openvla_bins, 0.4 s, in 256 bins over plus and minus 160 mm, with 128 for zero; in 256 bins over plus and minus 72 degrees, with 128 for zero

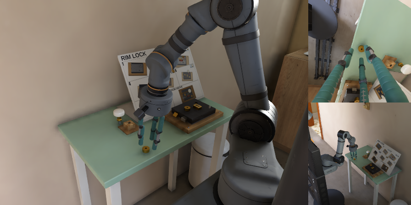R -17 134 829, -13 85 52, -98 -2 -22, 42. Base. Camera 558, 1 -88 -47

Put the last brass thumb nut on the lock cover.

123 134 134 123 132 119 83 128 128 128
